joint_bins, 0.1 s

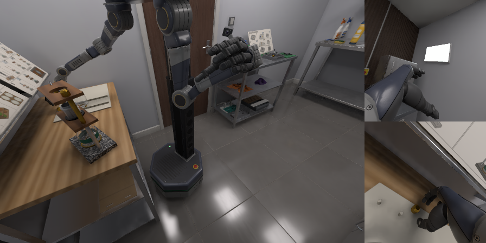R joints 73 61 -95 47 75 -25 -6, 534 -586 915, 9 -4 -100, 94 -32 10, 43, tips 14 18 125, 24 75 125, 7 76 125, -10 40 66, -21 39 60. L joints 88 11 20 113 101 -93 -10, 240 476 1281, 92 -28 -26, -38 -63 -67, 96, tips 15 12 123, 21 -106 124, 4 -106 125, -13 -107 122, -28 -104 102. Torso joints 744. Base. Camera 497 667 1385, -53 -58 -62, -71 70 -5

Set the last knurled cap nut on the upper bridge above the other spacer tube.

126 128 129 125 130 128 125 113 128 128 128 128 128 128 128 128 128 128 128 128 128 128 128 128 128 128 128 128 128 128 255 128 128 128 128 128 128 128 128 128 128 128 128 128 128 128 128 128 128 128
